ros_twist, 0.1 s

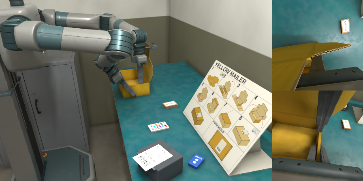R 567 -110 27, 58 -2 -81, -1 -100 2, 14. L 617 -106 89, 0 -1 -100, 1 -100 1, 0. Base. Camera 333 -1263 612, 19 88 -44, 97 -24 -5

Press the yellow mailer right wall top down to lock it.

right_twist: {linear: {x: 0.000, y: 0.000, z: 0.000}, angular: {x: 0.00, y: 0.00, z: 0.00}}
right_gripper: {position: 0.013}
left_twist: {linear: {x: 0.001, y: 0.000, z: -0.003}, angular: {x: 0.00, y: 0.00, z: 0.00}}
left_gripper: {position: 0.000}
cmd_vel: {linear: {x: 0.000, y: 0.000}, angular: {z: 0.00}}
